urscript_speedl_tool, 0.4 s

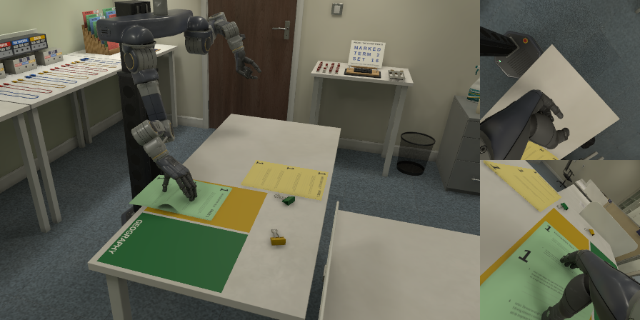R -195 715 1152, -1 100 -7, 94 -1 -34, 96, tips 15 -9 123, 21 106 124, 4 105 126, -12 107 122, -28 104 102. L 94 469 1849, 84 44 -33, 41 -90 -16, 10, tips 15 -29 125, 15 -64 125, 7 -44 75, -10 -40 66, -21 -39 59. Base. Camera 1490, 1 45 89, 100 -3 0

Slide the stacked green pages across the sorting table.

speedl(in_tool([-0.160, 0.011, 0.011, 0.00, 0.00, 0.00]), a=5) # right
rq_move(0) # right
set_thumb([0.000, 0.000, 0.000]) # right
set_index([0.000, 0.000, 0.000]) # right
set_middle([-0.002, 0.003, -0.001]) # right
set_ring([0.000, 0.000, 0.000]) # right
set_little([0.000, 0.000, 0.000]) # right
speedl(in_tool([0.000, 0.000, 0.000, 0.00, 0.00, 0.00]), a=5) # left
rq_move(228) # left
set_thumb([0.000, 0.000, 0.000]) # left
set_index([0.000, 0.000, 0.000]) # left
set_middle([0.000, 0.000, 0.000]) # left
set_ring([0.000, 0.000, 0.000]) # left
set_little([0.000, 0.000, 0.000]) # left
set_base([0.000, 0.000, 0.000])
